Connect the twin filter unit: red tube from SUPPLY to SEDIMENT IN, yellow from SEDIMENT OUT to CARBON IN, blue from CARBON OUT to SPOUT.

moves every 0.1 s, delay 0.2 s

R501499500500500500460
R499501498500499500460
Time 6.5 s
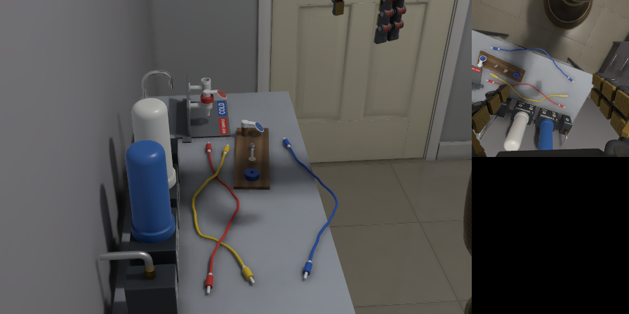C534 R558607512500600500546500411132e658509513

R494506496500497500460
R487514491500495501500
R480523486499492501500
R474529481499489501460
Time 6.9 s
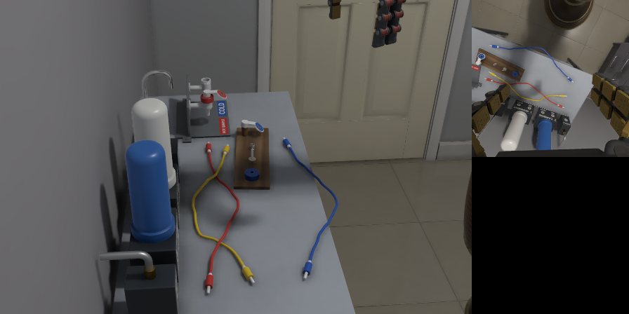C534 R556609511500600500548500412132e656510513

R471532480499488502460
R470534479499488502460
R471533479499488502460
R471533479499488502460
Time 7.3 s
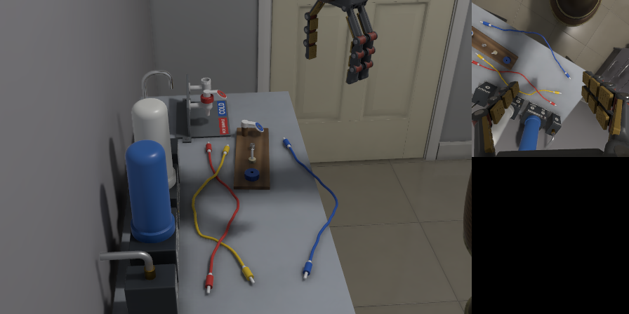C534 R543622502499600499562500421103e643514511

R470533479498488502460
R470534479498487502460
R470534479499487502460
R470534479499488502468
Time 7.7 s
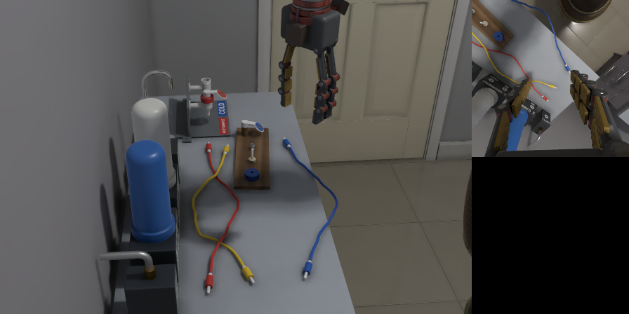C534 R530638493499600497575499434066e626521508

R470533479498488502500
R470533478498488502500
R470533479498487502500
R470534479498487502500
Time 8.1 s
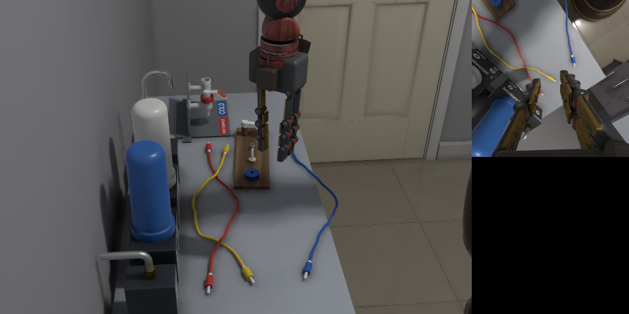C534 R516653483498600495586499449030e610532503

R469533479499488502500
R470534479499488502500
R471535479498488502500
R473537481498488502500
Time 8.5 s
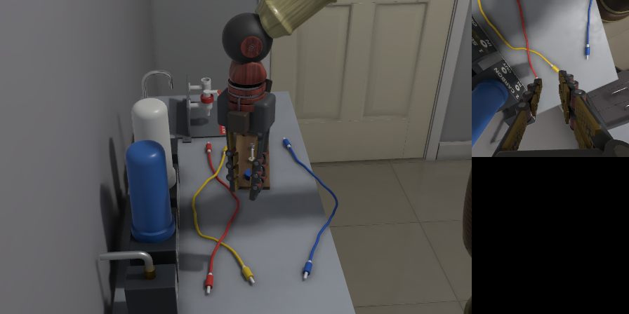C534 R503669474499600494594499466030e595546498

R475539483498487502500
R481540486498488501500
R487540491499489501500
R494533495499491502500
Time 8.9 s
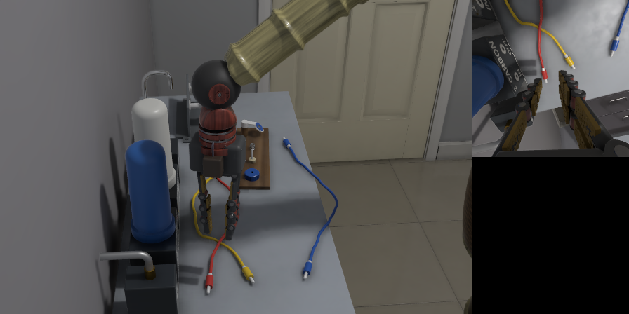C534 R491686465500600491599499484030e582563493

R499523499499495502500
R501510501499498501500
R502502501
hold
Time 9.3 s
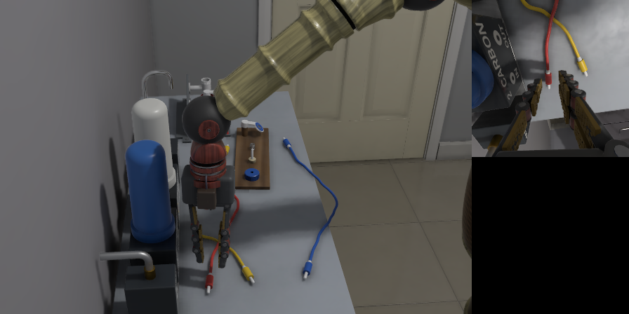C534 R488700463500599490600499495030e577576491

hold
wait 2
R502497500
hold
R502497500
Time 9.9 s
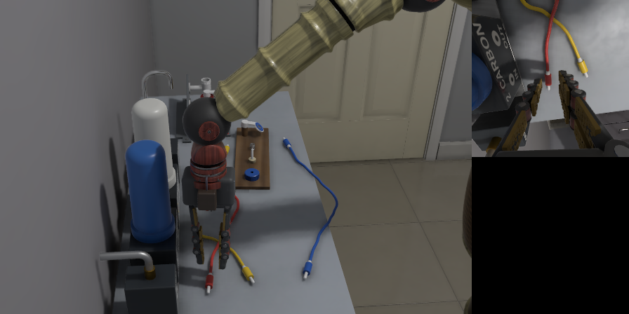C534 R488700463500599490600499495030e576576492

hold
hold
R500505499
R498513499500499501500
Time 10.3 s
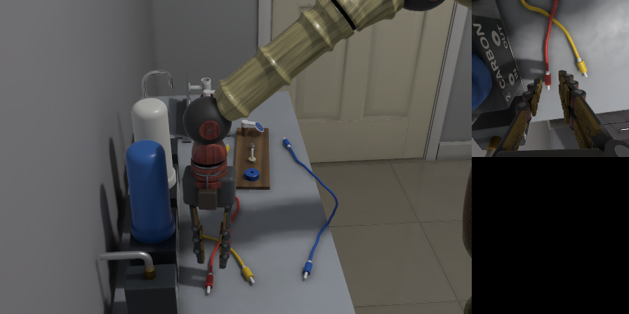C534 R488700463500599490600499495030e576576492

R498522499
R498525499
R500521500
R501512500
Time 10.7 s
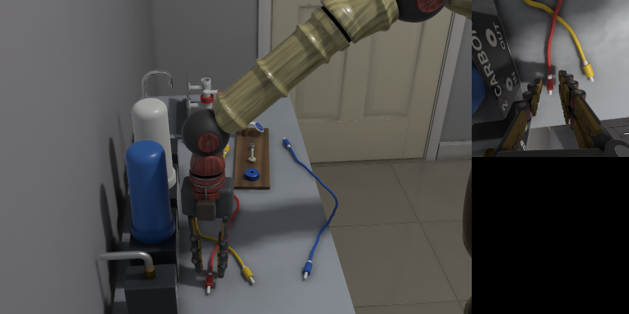C534 R487707463500599490600500496030e575581491

hold
hold
hold
R502502500500500500470
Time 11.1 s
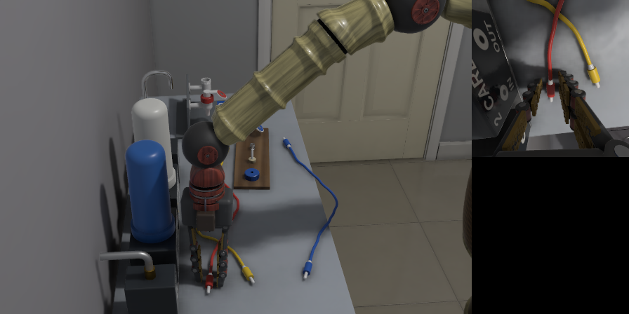C534 R487711463500599490600500496030e573585491

hold
hold
hold
hold
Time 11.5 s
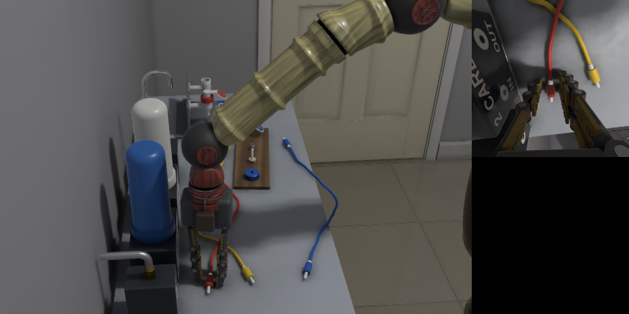C534 R487711463500599490600500496030e573586491

hold
R500501501
hold
hold
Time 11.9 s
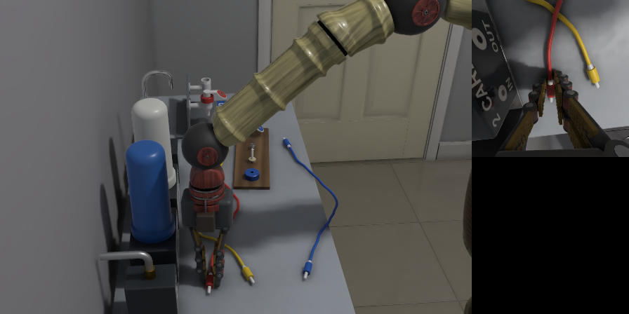C534 R487712463500599490600499496014e573586491

hold
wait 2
R501496501500502501500
R501491501500505501500
R501481500500510500500
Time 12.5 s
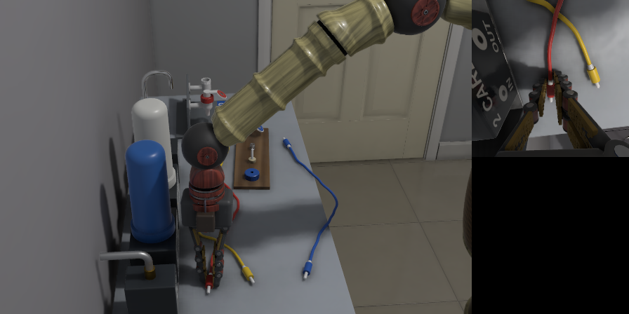C534 R487712463500599490600499496013e573586491

R502473500500514500500
R502471498500516500500
R503474496500518500500
R503478493500518500500
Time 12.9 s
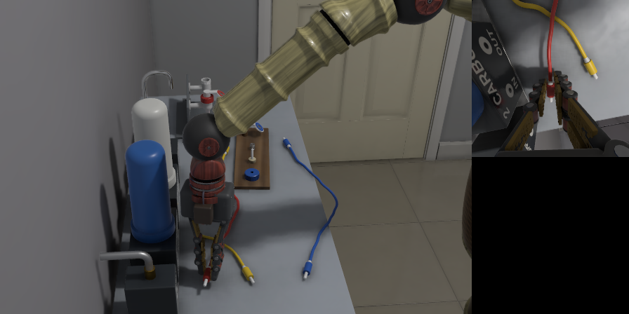C534 R486706463498599490598500482013e575580491

R504482490500518500500
R505485488500518500500
R505486487500518499500
R506489486500518499500
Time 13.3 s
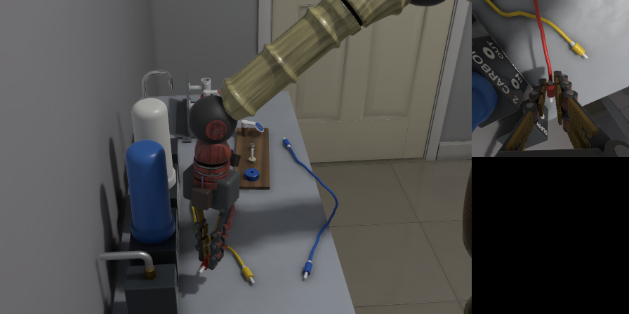C534 R488697460495599491590500456013e578573490

R506490485500518500500
R507491484500518500500
R507491484500518500500
R507492485500519500500
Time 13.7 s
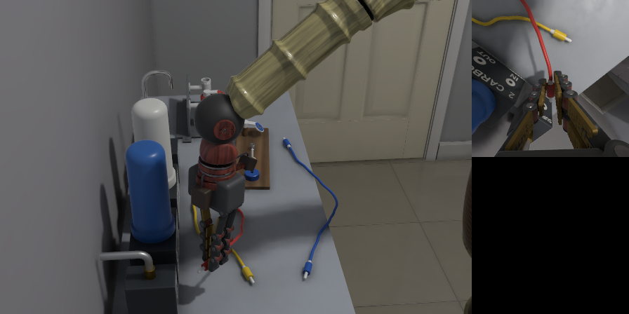C534 R490692454493599492574500433013e581569486

R506492485500519500500
R506492485500518500500
R506492485500518500500
R505492486500518500500
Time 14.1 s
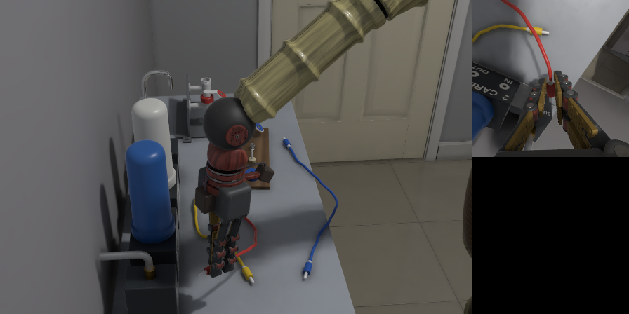C534 R492690447492600495553500415013e584567482

R505493487500518500500
R504494488500518500500
R502497491500518500500
R495506501500514500500
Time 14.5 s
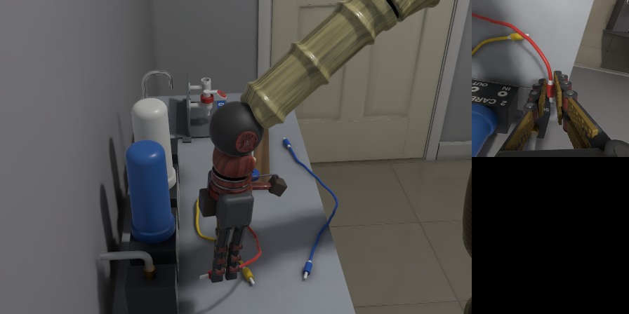C534 R494687441490600498528500404013e586566478

R489516512500509500500
R485525516499503500500
R486528513499499501500
R491524508500498501500
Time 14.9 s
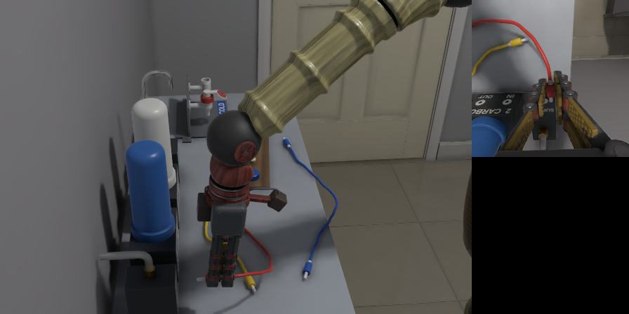C534 R492690440490600500507501400013e584570477

R496516502
R500507500
hold
R501497501
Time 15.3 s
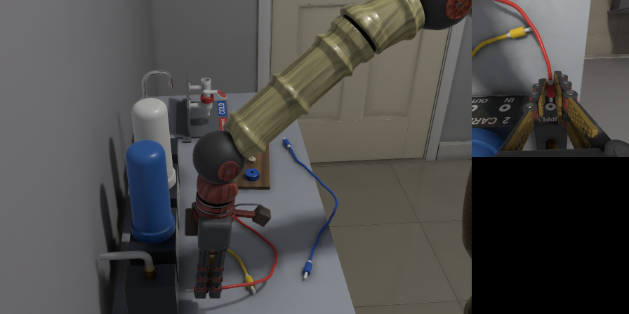C534 R487701444490600500509500400013e579579477

hold
hold
hold
hold
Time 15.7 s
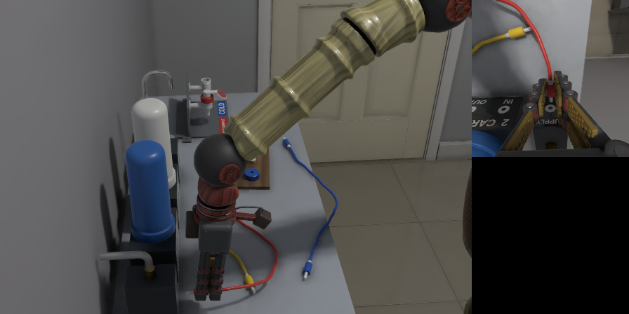C534 R487701444490599500509501400013e579579477

R501498501
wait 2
R497497502
R493497502
R492497501
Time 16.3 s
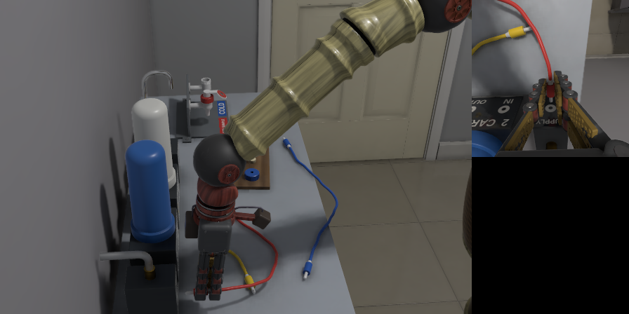C534 R487702444490599500509501400013e579579477

R493498501
R493498501
R494500501
R492498500499500502500
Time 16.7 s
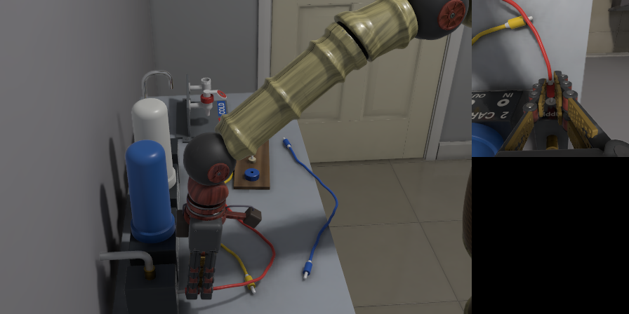C534 R483701444490599500509501400013e578582478

R490498500
R489497501500500503500
R488497501500500503500
R487497500499500504500
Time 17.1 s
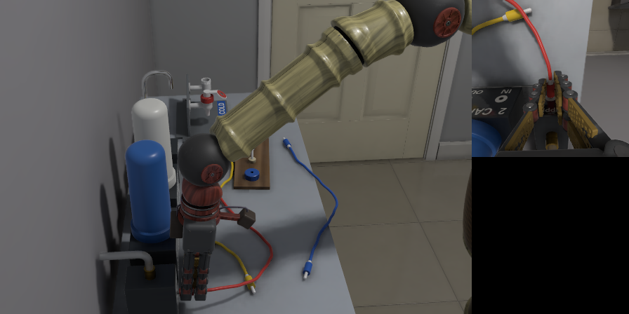C534 R480701443489599499509500400013e576585478

R486496500
R485496500
hold
R491496500500501504500
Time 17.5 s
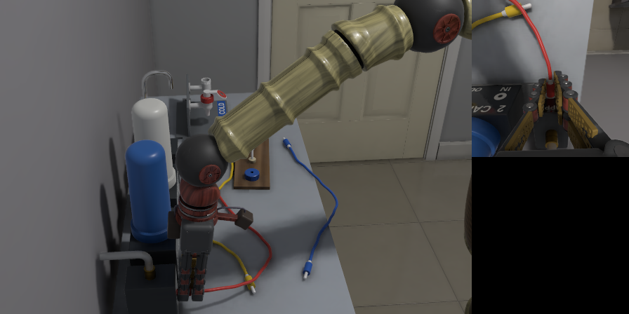C534 R479702443489599499509500400014e575588478

R496496501500501502500
R500497501500501501500
R504497502499501500500
R504497502
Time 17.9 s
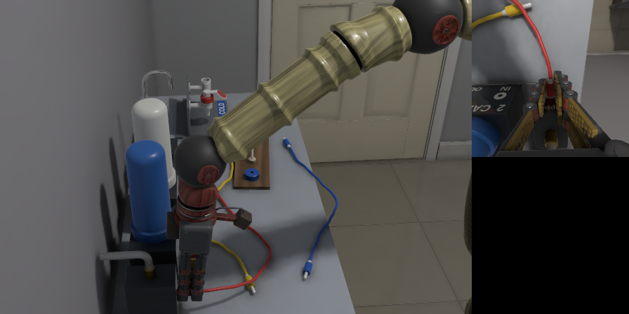C534 R479702443489599499509500400013e575589478

R504497502
hold
hold
R504497502501500499512
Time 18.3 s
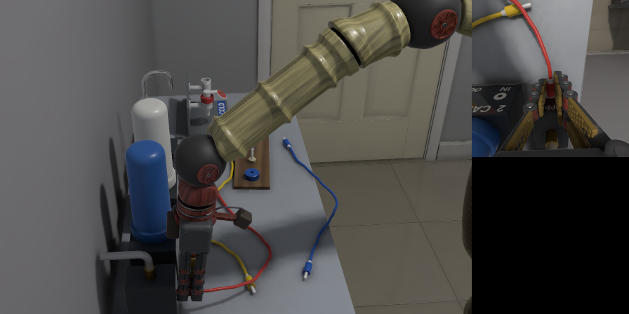C534 R479702443489599499509500400013e576586478

hold
hold
R504497502500501500500
hold
